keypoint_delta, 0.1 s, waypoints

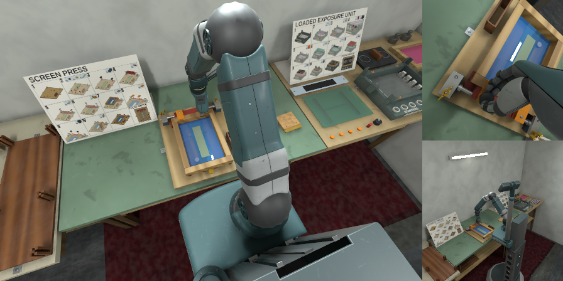R -39 694 590, -7 80 59, 10 60 -80, 20, tips 15 30 124, 24 65 125, 6 65 126. Base. Camera 766, 0 87 50, 100 0 0

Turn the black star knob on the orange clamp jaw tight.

R467500504568512479551488512t501511496i499495498m500495497 B500500500
